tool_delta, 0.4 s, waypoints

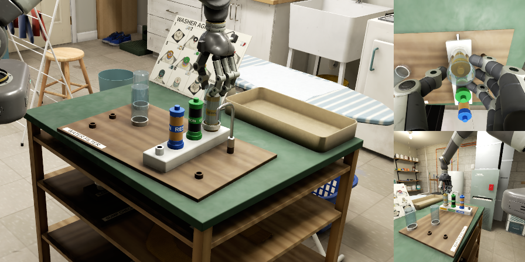R 79 556 1570, 2 100 -1, 69 -2 -72, 52, tips 0 -35 175, 30 27 176, 0 40 178, -30 27 177. Base. Camera 754, 2 41 91, 100 -5 0

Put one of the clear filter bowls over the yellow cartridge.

R503503501498497605485t500517495i500498500m500479496r500496499 B500500500
